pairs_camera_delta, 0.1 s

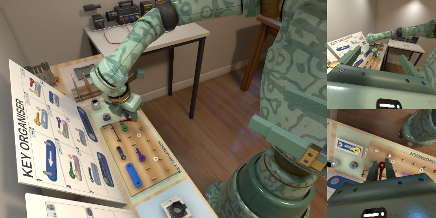R -109 24 706, 12 52 84, 88 34 -34, 20. L 176 1 326, -67 -46 58, 74 -36 57, 110. Base. Camera 577, 1 -73 -69

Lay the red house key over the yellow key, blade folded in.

R: position x=-14 y=-20 z=+20 rotation rx=+2.9 ry=-11.1 rz=-11.6 grip=-6 | L: position x=+0 y=+0 z=+0 | base forward=+0 left=+0 turn_left=+0.0
